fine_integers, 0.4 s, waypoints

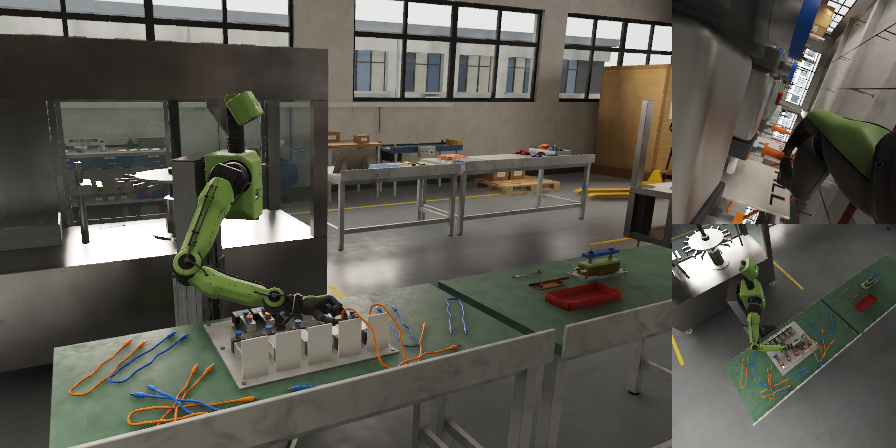R 514 -412 950, 85 -45 -26, 49 87 10, 0, tips 16 40 106, 18 56 109, 7 45 63, -10 43 56. Base. Camera 712 -1906 1629, -15 96 -24, 99 15 1
51364,-41196,94951,5378,17621,-2644,0,1608,4014,10644,1848,5620,10857,651,4504,6257,-995,4281,5561,0,0,0

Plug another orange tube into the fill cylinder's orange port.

51299,-41210,94933,5329,17683,-2612,821,1767,2843,10781,1754,6492,10777,652,4370,7320,-991,3918,6430,8,0,8
